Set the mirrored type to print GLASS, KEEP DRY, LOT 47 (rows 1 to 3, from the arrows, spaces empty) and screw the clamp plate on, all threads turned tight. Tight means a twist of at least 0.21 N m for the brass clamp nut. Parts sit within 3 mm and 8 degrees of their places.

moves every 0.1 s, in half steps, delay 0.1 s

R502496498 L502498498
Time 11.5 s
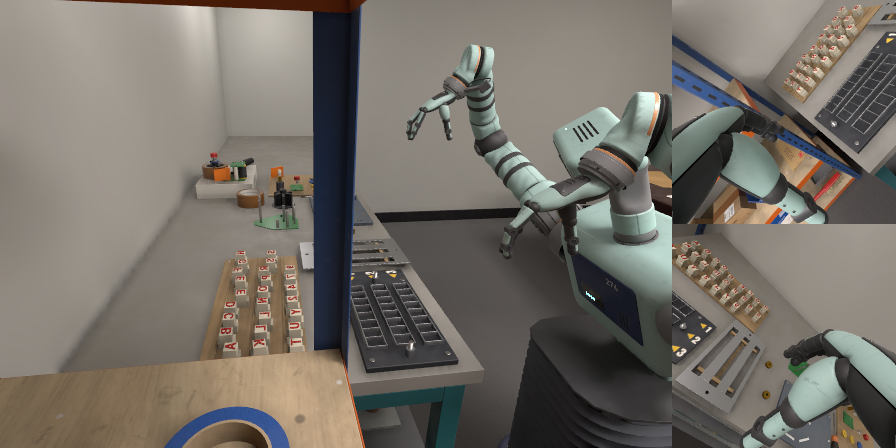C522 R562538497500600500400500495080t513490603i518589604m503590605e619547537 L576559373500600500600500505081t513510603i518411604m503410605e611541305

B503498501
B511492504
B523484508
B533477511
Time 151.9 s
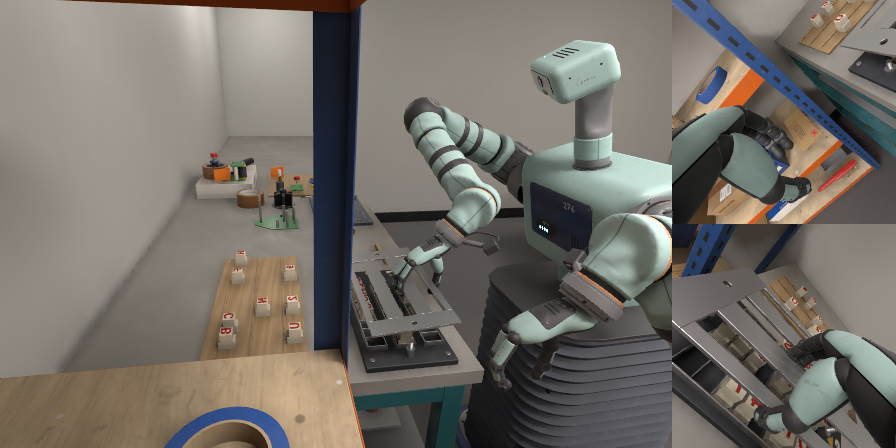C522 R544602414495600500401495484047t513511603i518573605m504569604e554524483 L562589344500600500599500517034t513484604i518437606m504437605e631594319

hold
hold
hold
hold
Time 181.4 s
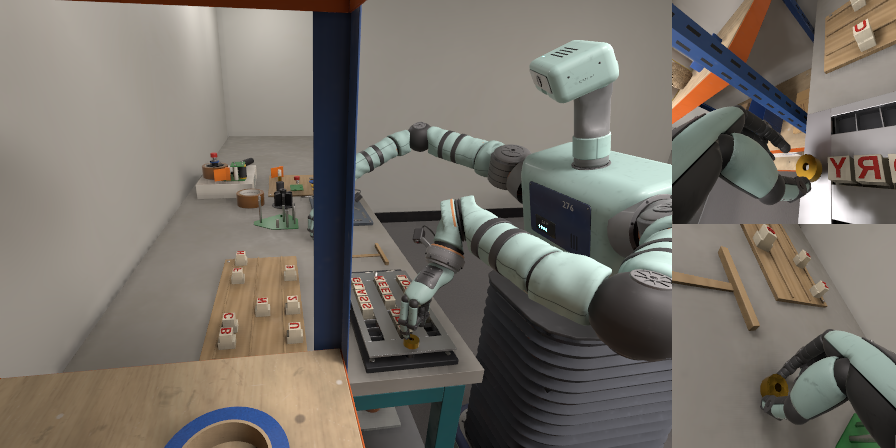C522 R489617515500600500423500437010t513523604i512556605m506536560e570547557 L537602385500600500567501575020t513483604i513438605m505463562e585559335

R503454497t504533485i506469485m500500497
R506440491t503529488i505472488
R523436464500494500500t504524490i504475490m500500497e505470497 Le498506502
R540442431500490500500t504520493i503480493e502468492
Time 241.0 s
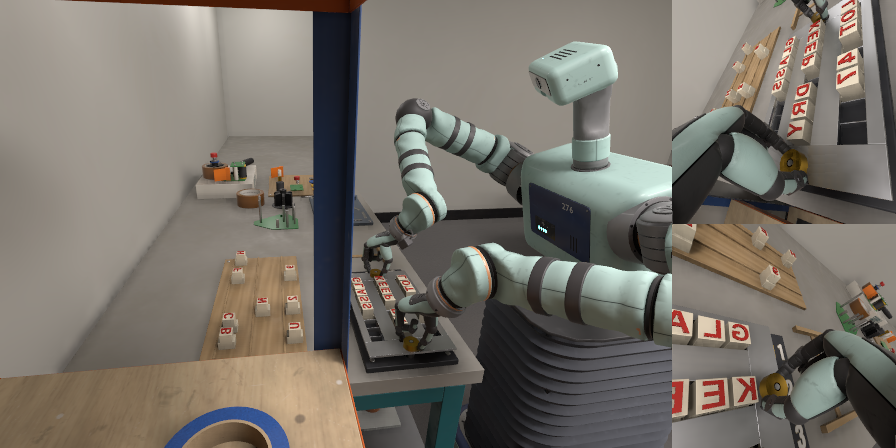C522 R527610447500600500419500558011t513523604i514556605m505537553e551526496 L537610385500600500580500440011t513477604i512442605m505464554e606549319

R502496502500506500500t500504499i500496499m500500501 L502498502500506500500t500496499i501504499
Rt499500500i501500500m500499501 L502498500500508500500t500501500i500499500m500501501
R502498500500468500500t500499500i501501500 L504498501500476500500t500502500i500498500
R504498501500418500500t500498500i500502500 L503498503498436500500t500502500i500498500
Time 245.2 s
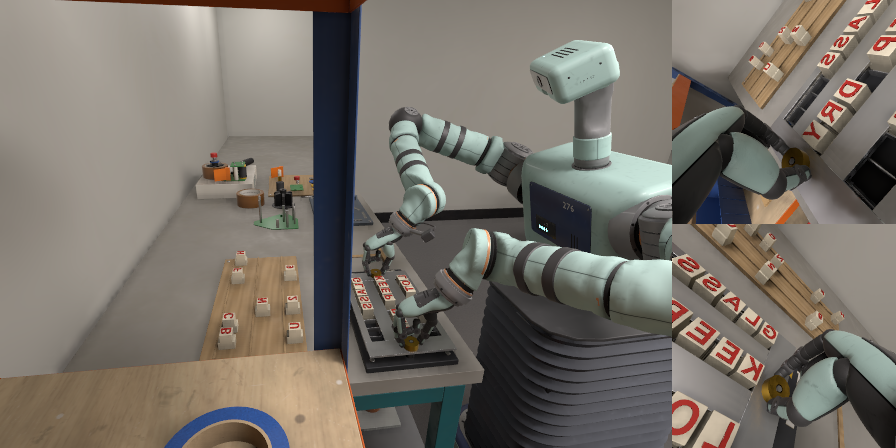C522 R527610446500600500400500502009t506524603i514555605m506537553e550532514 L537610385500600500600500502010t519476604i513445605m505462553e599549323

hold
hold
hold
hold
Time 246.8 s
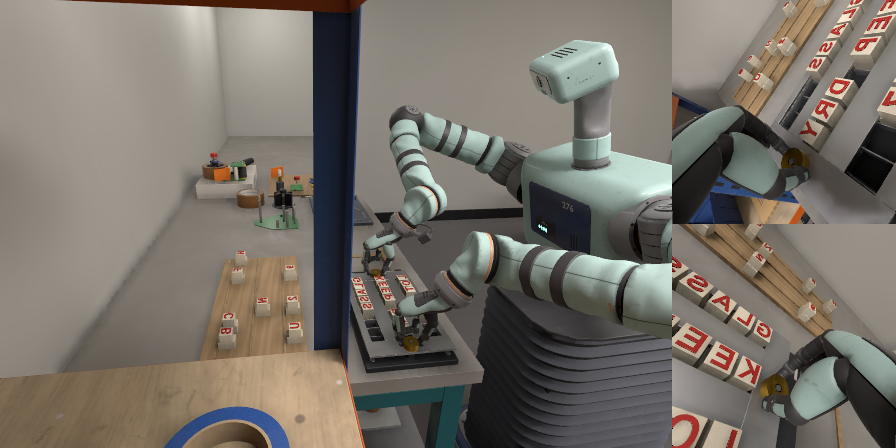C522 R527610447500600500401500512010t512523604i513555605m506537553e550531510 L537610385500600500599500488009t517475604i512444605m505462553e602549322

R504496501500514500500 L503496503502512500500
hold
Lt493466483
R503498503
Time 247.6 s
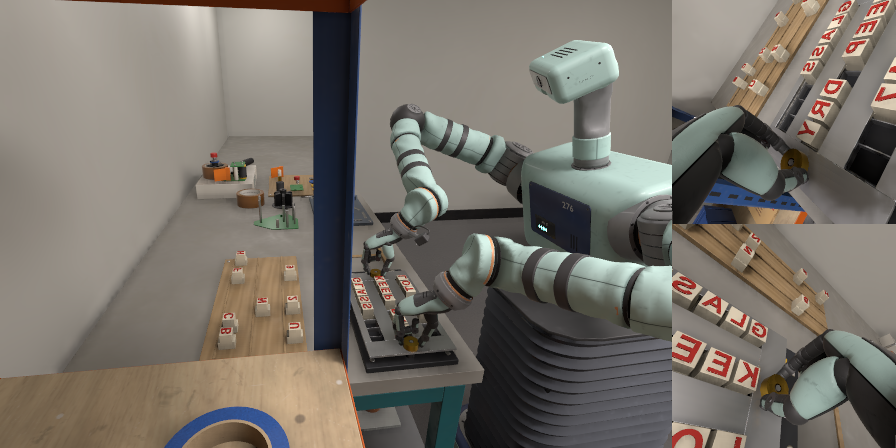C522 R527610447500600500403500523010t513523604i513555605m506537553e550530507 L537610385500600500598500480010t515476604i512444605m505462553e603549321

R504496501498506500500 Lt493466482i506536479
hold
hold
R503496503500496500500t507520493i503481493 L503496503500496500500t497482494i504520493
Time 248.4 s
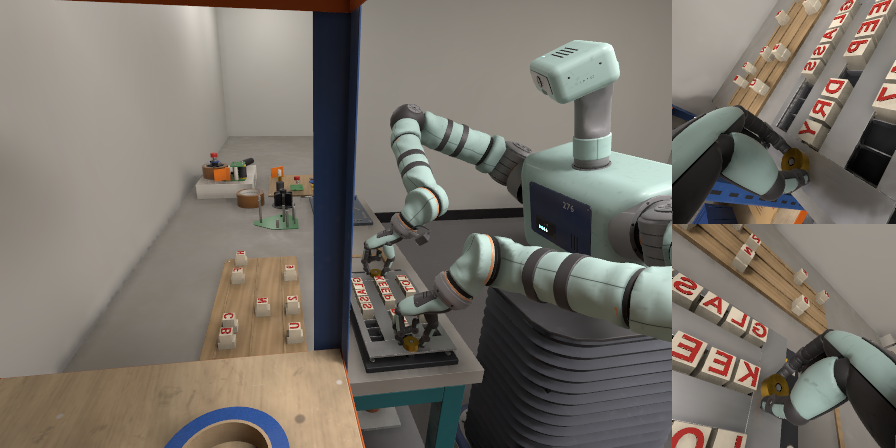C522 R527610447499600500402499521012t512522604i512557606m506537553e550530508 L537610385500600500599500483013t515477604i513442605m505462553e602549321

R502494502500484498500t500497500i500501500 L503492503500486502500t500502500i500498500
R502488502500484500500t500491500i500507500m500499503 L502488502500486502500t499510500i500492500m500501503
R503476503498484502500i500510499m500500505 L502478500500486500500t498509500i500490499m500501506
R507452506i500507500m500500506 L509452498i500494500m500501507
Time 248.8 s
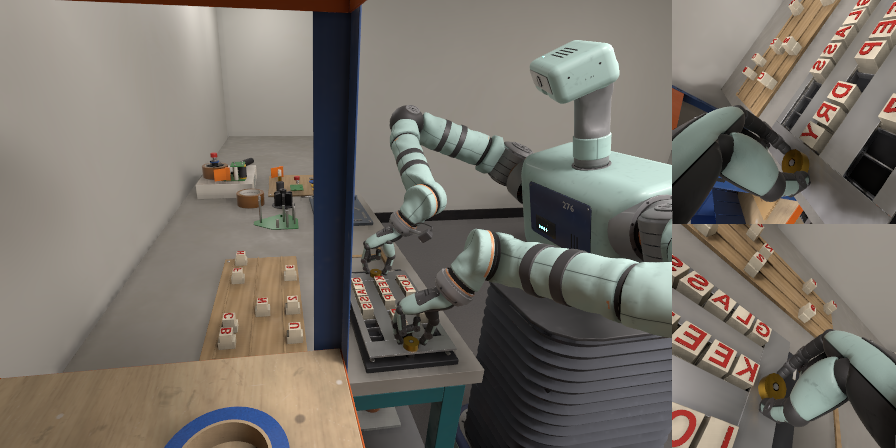C522 R527609447500600501400500509017t512519604i512560606m506537553e550531512 L537609385500600500600500494017t515480604i512439605m505463553e601549322

R513428513500500500500i500502500m500500505 L518428494498500500500t499503500i501499500
R527424527500504500500m500500505 L535422483498504500500i500502500m500500504
R536432539500504500500 L547430474500504500500i500502500
R544442549500504498500 L557442468500504498500
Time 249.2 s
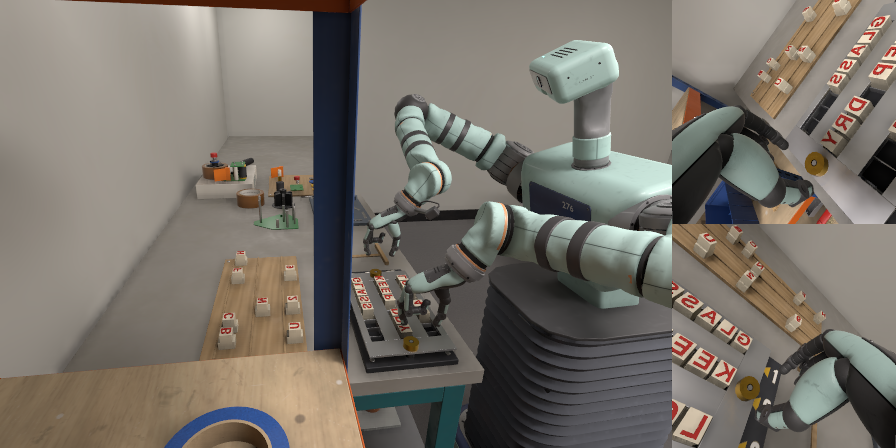C522 R530596450500600500400500506026t512513604i512566605m506537560e554523518 L541596383500600500600500496026t513487604i513433605m505464560e606542320

R547452554502504498500t500501500 L561452467500506498500m500500501
R544462549 L556462470
R538468541500504500500 L547468474500504500500
R523482526 L528480484
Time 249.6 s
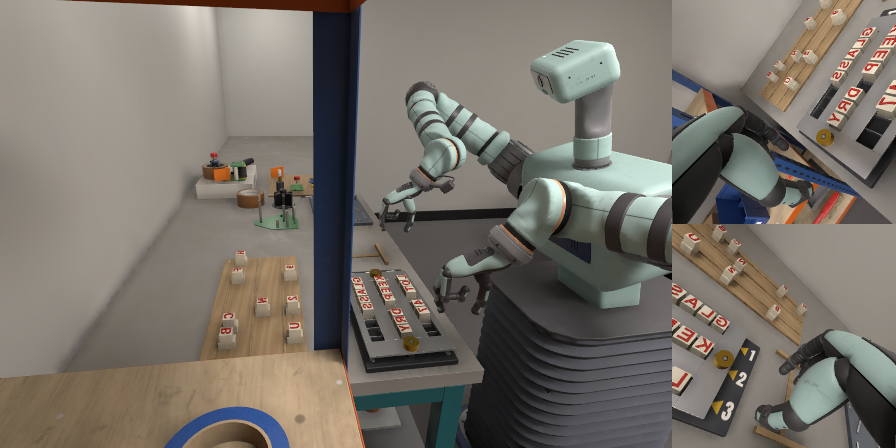C522 R539586461500600500400500508026t512513604i512566605m506537562e563516529 L553586376500600500600500493026t513487604i513434605m505464562e623536316

hold
R500498502
hold
hold
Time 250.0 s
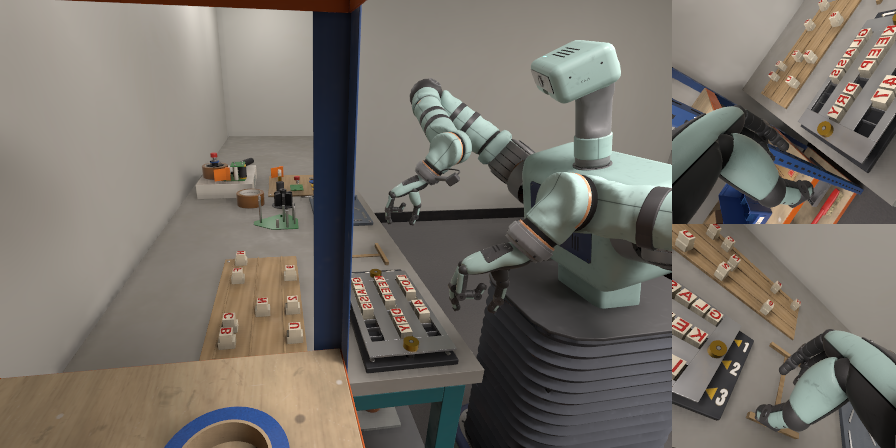C522 R542584464500600499400500510025t512513604i512566605m506537562e565515533 L556584374500600500600500492026t513487604i513434605m505464562e629535315

hold
hold
R503496503
hold
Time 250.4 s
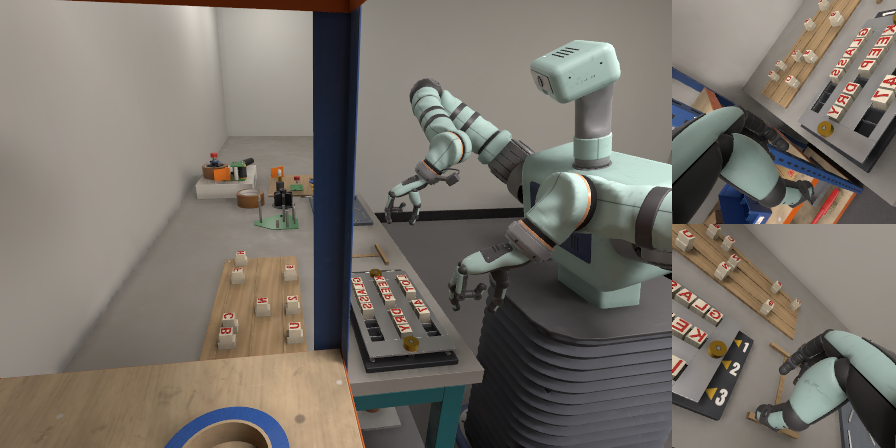C522 R542584464500600500400500510025t512513604i512566605m506537562e565514533 L557583374500600500600500492026t513487604i513434605m505464562e629535315

hold
hold
hold
hold
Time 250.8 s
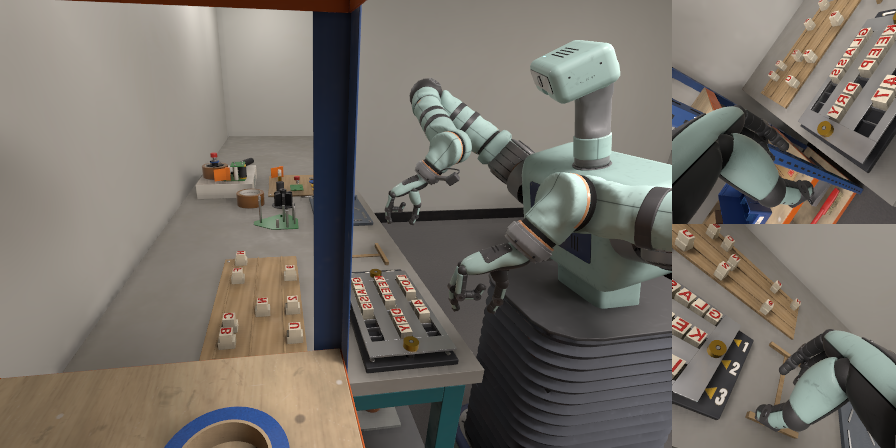C522 R542583464500600500400500510025t512513604i512566605m506537562e565514533 L556584374500600500600500492026t513487604i513434605m505464562e629535315

hold
hold
hold
hold
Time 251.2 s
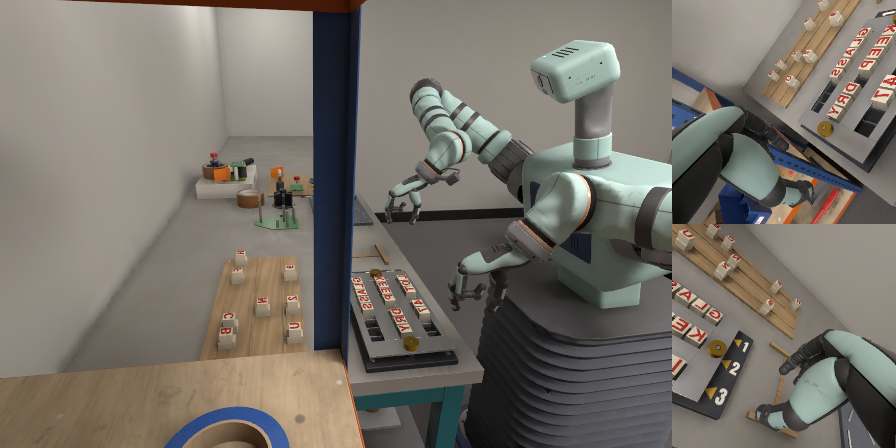C522 R542583464500600500400500510025t512513604i512566605m506537562e565514533 L556584374500600500600500492026t513487604i513434605m505464562e629535315

done
